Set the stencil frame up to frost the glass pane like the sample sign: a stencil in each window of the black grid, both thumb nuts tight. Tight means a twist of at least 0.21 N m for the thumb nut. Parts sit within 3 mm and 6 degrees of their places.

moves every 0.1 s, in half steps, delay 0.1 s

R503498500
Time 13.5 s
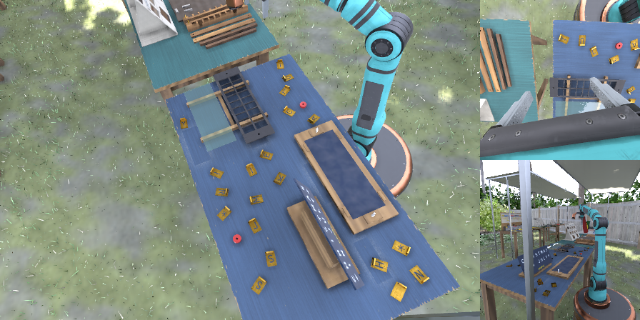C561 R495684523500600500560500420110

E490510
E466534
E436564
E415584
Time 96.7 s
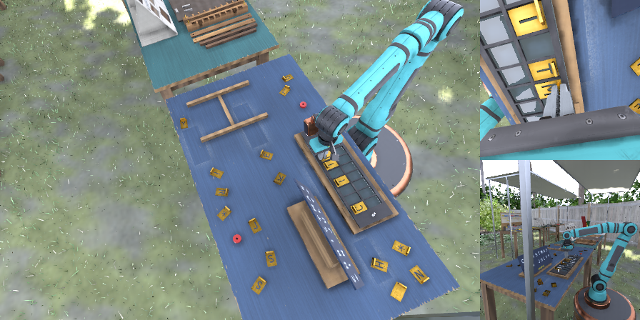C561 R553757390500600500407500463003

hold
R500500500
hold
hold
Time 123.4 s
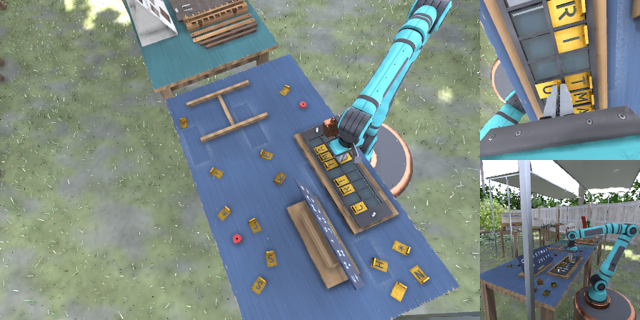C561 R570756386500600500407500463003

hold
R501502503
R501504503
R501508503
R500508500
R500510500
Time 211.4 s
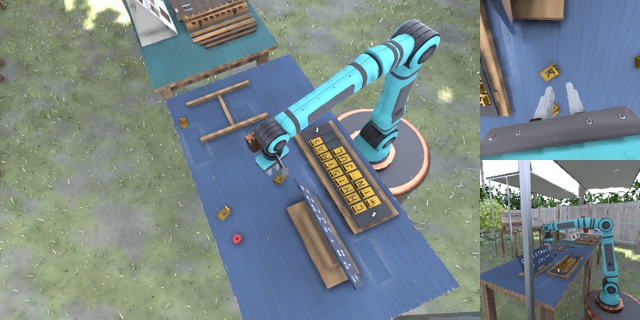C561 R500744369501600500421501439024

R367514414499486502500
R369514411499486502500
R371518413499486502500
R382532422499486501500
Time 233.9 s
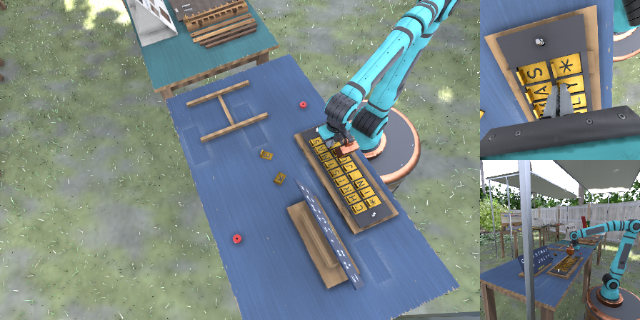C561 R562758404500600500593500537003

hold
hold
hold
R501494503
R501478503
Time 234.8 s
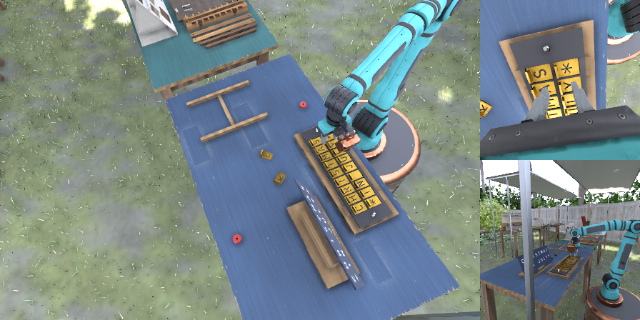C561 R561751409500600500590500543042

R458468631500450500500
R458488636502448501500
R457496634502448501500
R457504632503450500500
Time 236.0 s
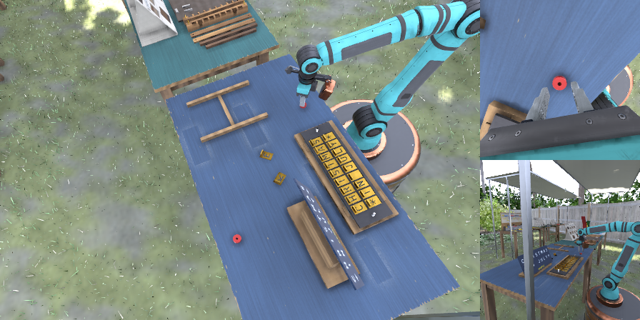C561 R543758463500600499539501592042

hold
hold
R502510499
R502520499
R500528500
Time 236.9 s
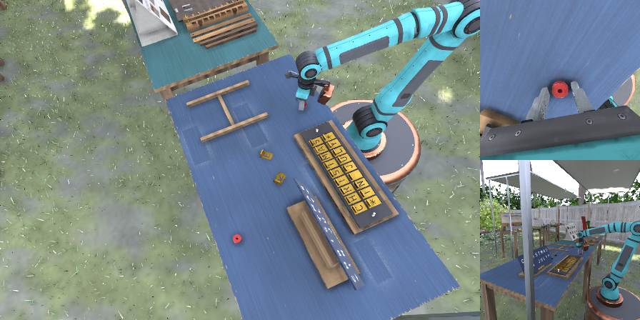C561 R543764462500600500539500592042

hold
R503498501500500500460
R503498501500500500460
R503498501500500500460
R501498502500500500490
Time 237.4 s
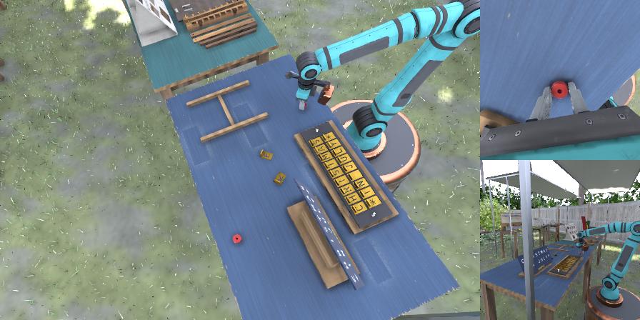C561 R543764462500600500539500592029

R501494502500500500490
R500480500500500500490
R502460499
R504422494500498500500
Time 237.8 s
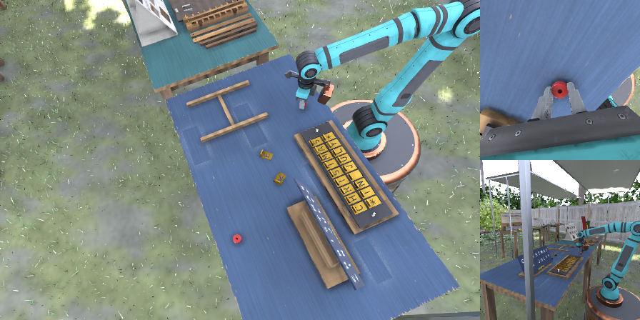C561 R543763462500600500539500592028

R506394484500492500500
R515402444500470500500
R525434401500450500500
R533470372500434500500
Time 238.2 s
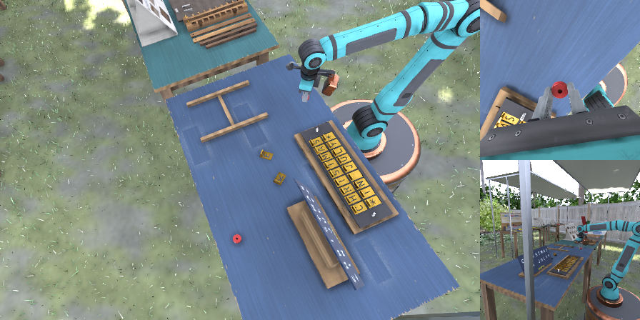C561 R544746456500600500529500596028

R536488363498430500500
R535508364498430498500
R532522373498434498500
R524534408498452498500
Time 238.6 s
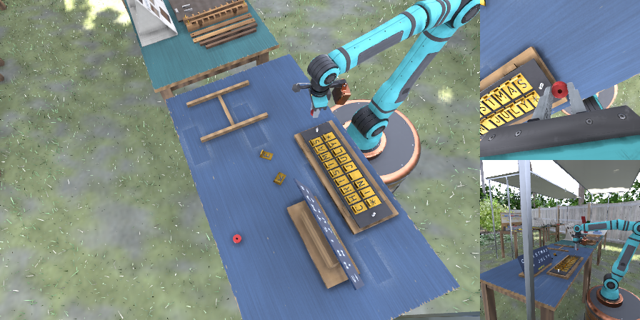C561 R550745432500600501487499599028

R515540450496474499500
R507530483498490499500
R503516497
hold
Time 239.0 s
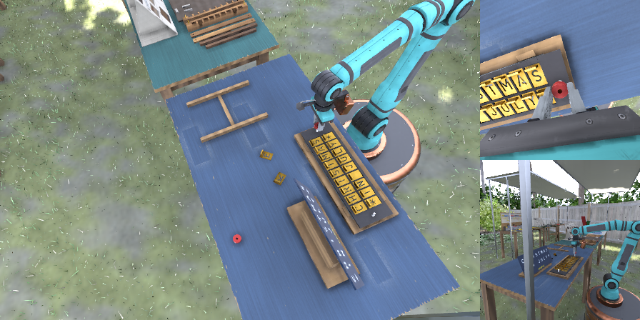C561 R552751423500600500470500595028

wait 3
R501502503
R501504503
R501508503
R502508501
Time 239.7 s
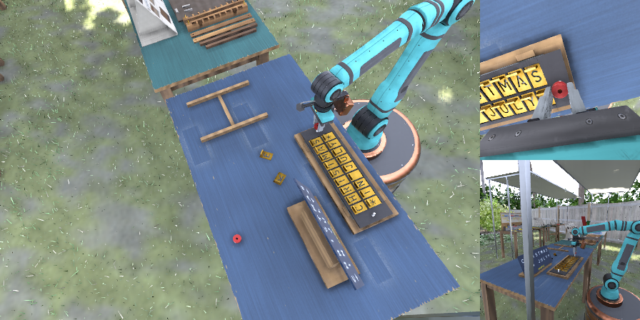C561 R552752423500600500470500595028

R502510501
R502510501
R502510501
R500510500
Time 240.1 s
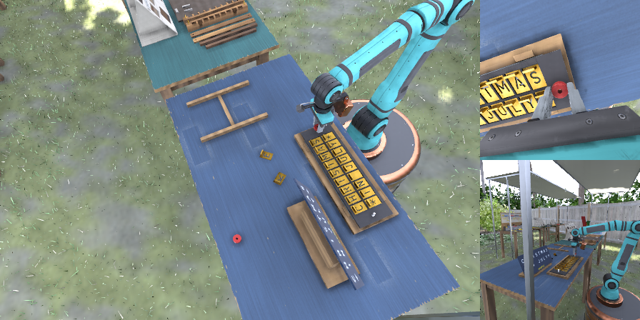C561 R552754423500600501470500595028

R500510500
R501508503
hold
R502500501497500501500
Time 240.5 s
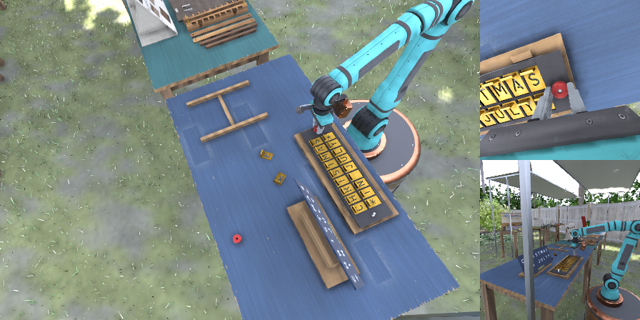C561 R552756423500600501470499595028

R502498501500500500500
hold
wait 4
R502498501498530499500
R502498501497562501500
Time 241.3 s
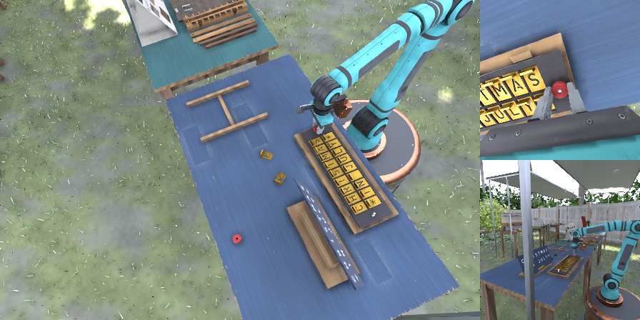C561 R552756423500600500470500595028

R502498501500596500500
R502498500498612500500
R502498500498624500500
R502498502498628500500
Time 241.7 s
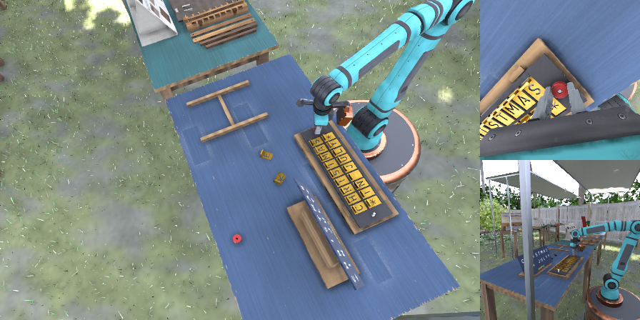C561 R552756423500600500521500598028

R503498501498630501500
R501498502500630500500
R501498501500628500500
R502498501500628500500
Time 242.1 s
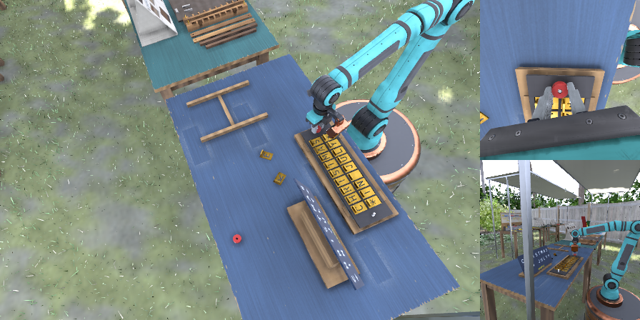C561 R552756423500600500586500551028

R502498501500628500500
R502498502500630500500
R502498502500630500500
R502498501500630500500
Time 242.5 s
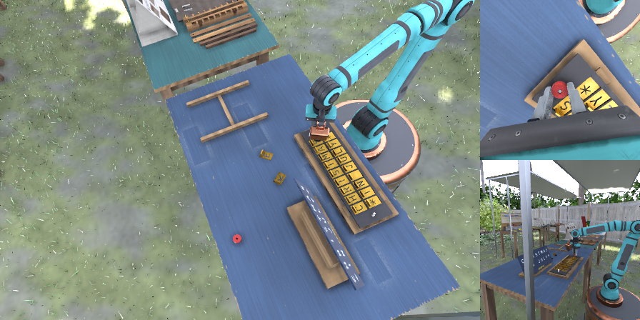C561 R552756423501600500596499471028

R503498501500628500500
R504498502500628500500
R503498502500628500500
R504498502500630500500
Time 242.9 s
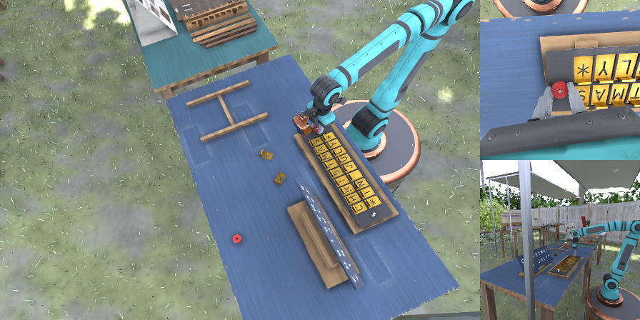C561 R552756423500600500544499410028

R504498501500630500500
R504498500500630498500
R504498501500628498500
R503498501499628498500
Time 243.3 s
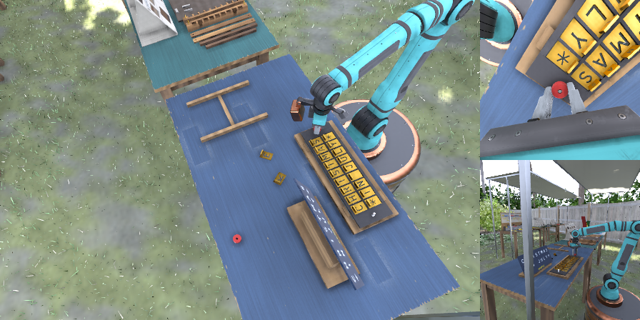C561 R552756423500600500463500407028

R503498501500628500500
R503498500501630499500
R503498499501630498500
R502498501500630500500
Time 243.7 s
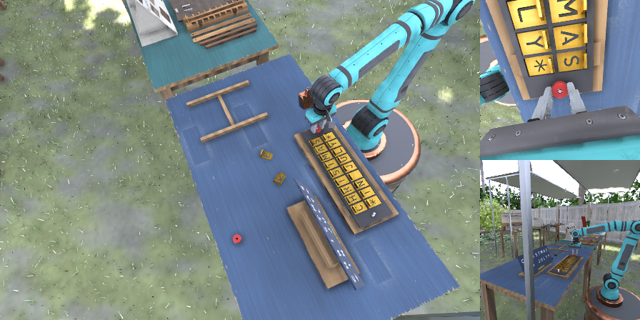C561 R552756423500600500407500464028

R502498500500628500500
R502498500500616498500
R502498499499600498500
R503498501499566498500
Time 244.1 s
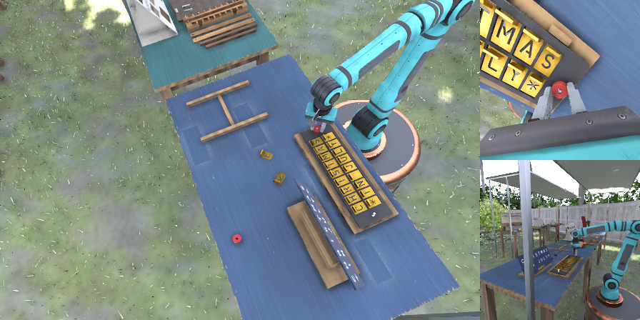C561 R552756423500600500410500543028

R503498501500534500500
hold
hold
hold
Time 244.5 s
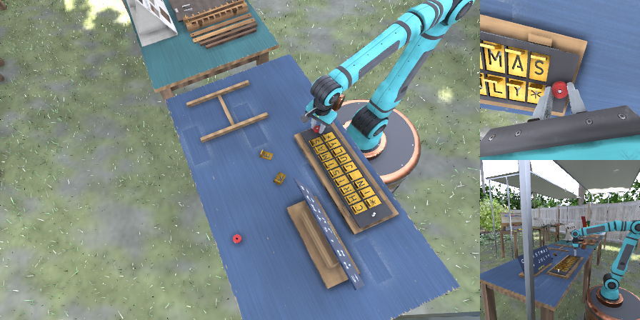C561 R552756423500600500427500568028

R503498500500470500515
R503498500500440500508
R501498502500406500500
R501498502500386500500
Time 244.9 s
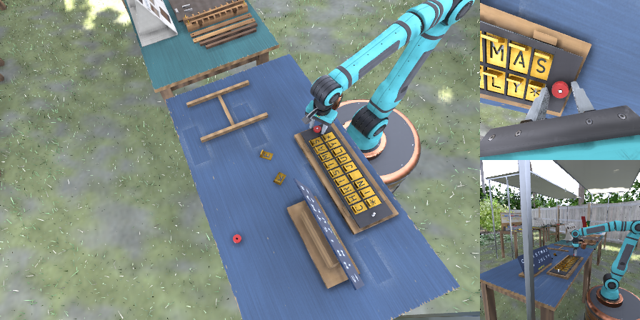C561 R553756423500600500416500555042

R501498502500374500500
R502498500500370500500
R502498500500370500500
R502498500500372500500
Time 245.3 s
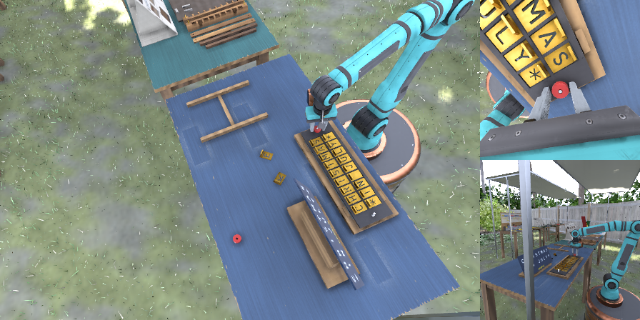C561 R552756423500600500402500482036

R501498503499372502500
R502498501499372502500
R501498501499370501500
R501498502500370500500
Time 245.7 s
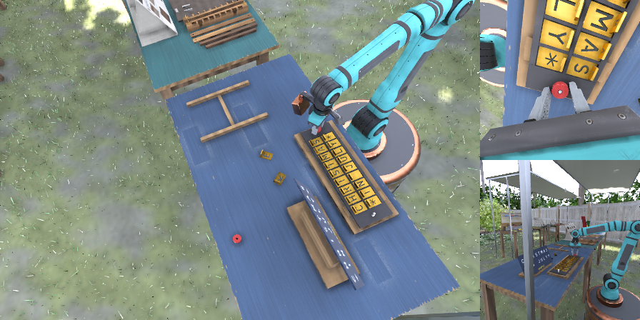C561 R552756423500600500446500416036

R501498502500372500500
R502498502500372500500
R502498500500372500500
R502498501500370500500
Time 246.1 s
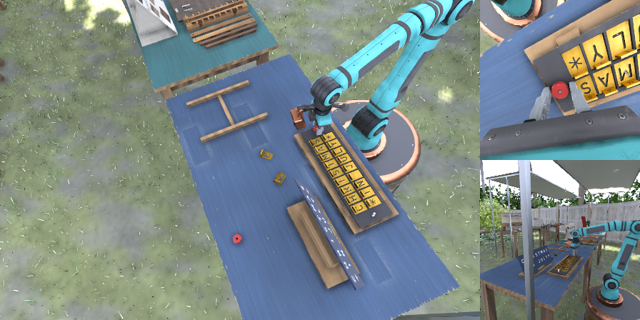C561 R552756423500600500526500403036

R500498500500370500500
R502498501498370499500
R501498502499372498500
R501498502500372500500
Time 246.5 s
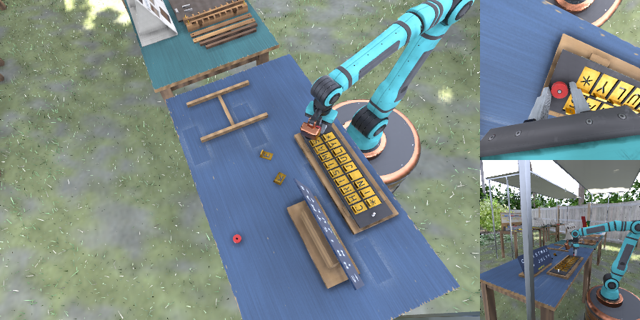C561 R552756423500600501589500454036

R501498502500372500500
R502498502500372500500
R502498500500372500500
R502498501500370500500
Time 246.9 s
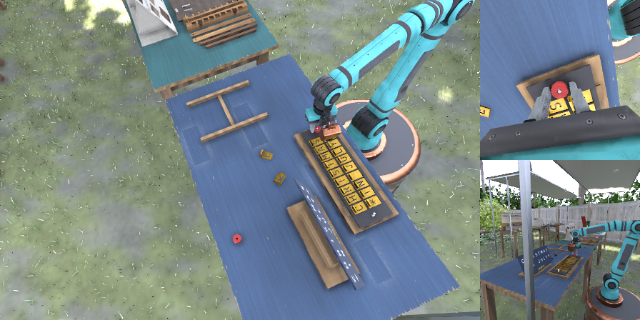C561 R552756423500600500594500534036

R500498500500370500500
R501498501500370500500
R501498502500372500500
R501498502502384499500
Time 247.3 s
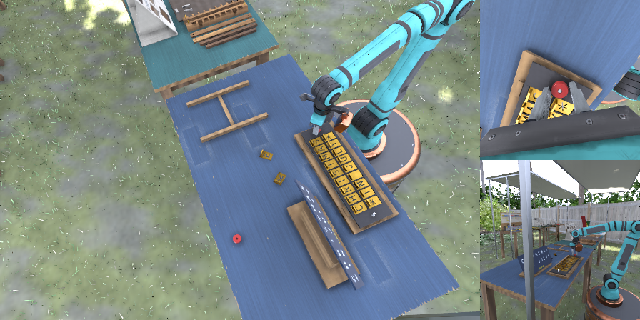C561 R552756423499600500538500592036

R500500500502400500500
R500500500500434500500
R502498500500468500500
hold
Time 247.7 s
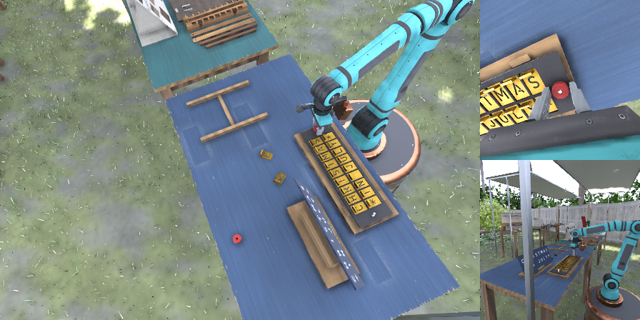C561 R552756423500600500474500597036

hold
R502498501500500500500
hold
hold
R501498503500530500464
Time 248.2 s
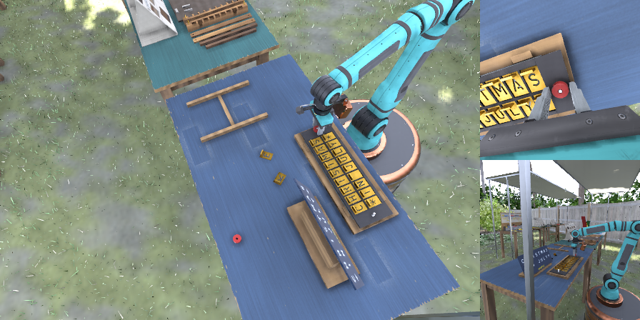C561 R552756423500600500470500595036

R501498503500560500500
R502498501500594500500
R502498500500614500500
R502498502500626500500
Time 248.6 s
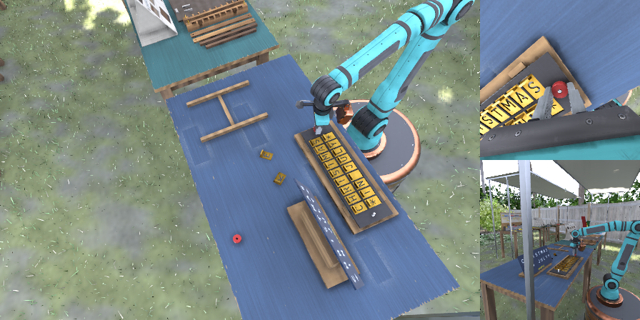C561 R552756423500600500511500599028

R500498502500630500500
R501498502500630500500
R501498502500630500500
R501498501500628500500
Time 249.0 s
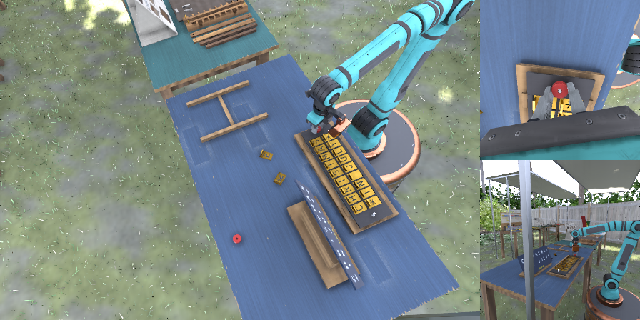C561 R552756423500600500581500559028

R502498501500628500500
R501498503500628500500
R502498502500630500500
R502498502500630500500
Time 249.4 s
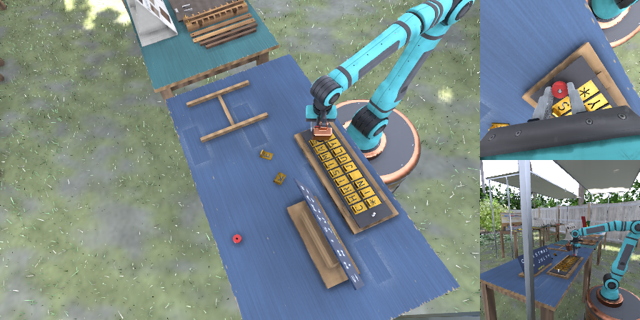C561 R552756423500600500598500481028

R502498501500628500500
R504498503500628500500
R504498502500628500500
R503498502500630500500
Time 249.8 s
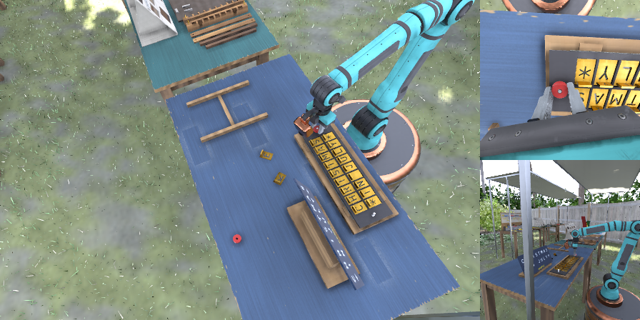C561 R552756423500600500553500415028

R504498502500630500500
R504498501500630500500
R504498500500628500500
R502498502500628500500
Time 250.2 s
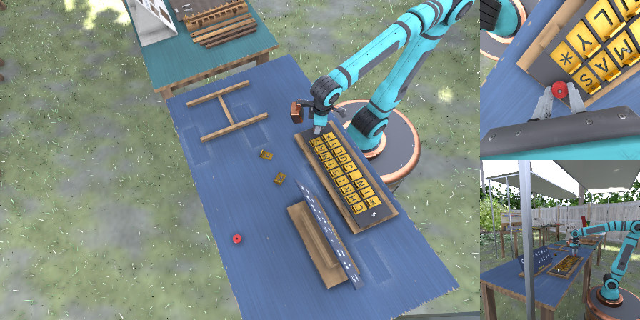C561 R552756423500600500473500404028

R503498501500628500500
R503498501500630500500
R503498500500630500500
R503498499500630500500
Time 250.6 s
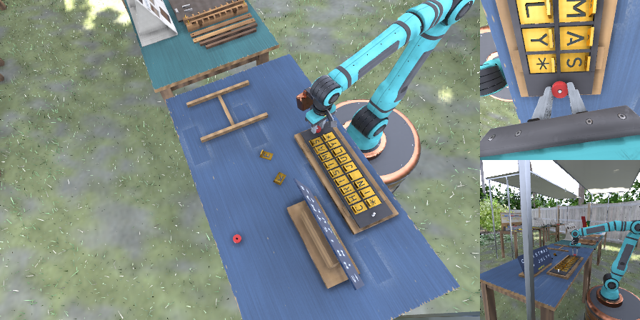C561 R552756423500600500411500455028

R502498501500628500500
R502498500500628500500
R502498500500616500500
R502498499500602500500
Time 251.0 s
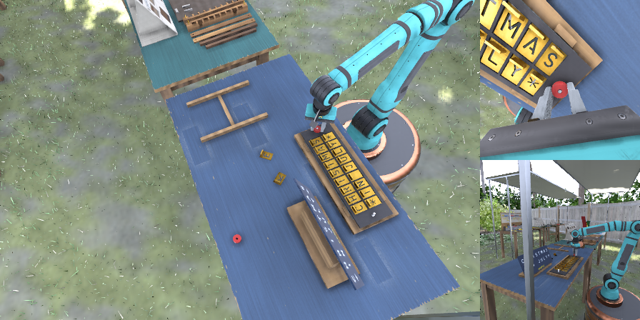C561 R552756423500600500406500535028

R502498499500566500500
R503498501500534500500
hold
hold
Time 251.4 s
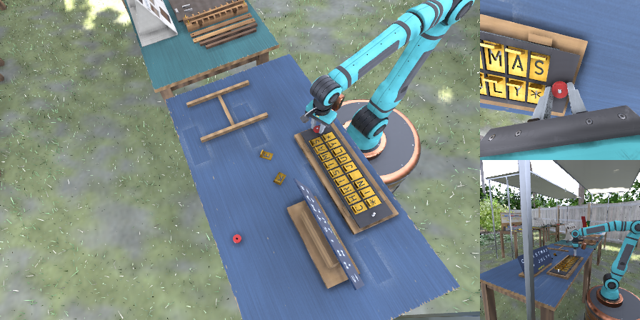C561 R552756423500600500427501568028

hold
R503498500501470501514
R503498500501438501508
R501498502501404502500
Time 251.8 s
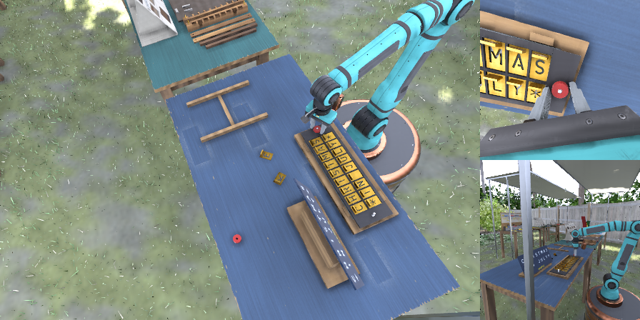C561 R552756423500600500421500561043

R501498502500386500500
R500498500500374500500
R502498500500372500500
R502498500500372500500
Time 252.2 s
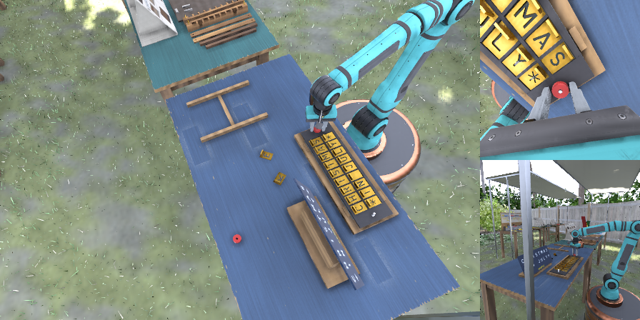C561 R552756423500600500400500493036

R502498502500372500500
R501498503500370500500
R502498501499370502500
R501498501499370501500
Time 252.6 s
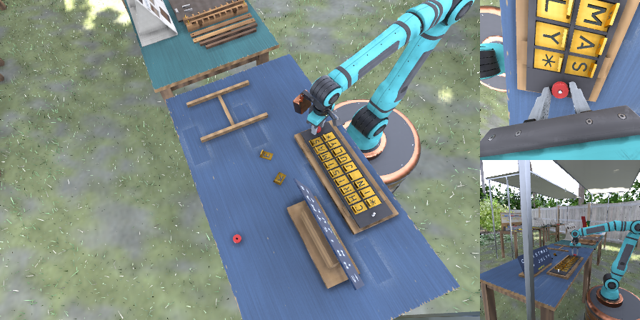C561 R552756423501600501438501422036

R501498502498372501500
R501498502500372500500
R502498500500372500500
R502498500500370500500
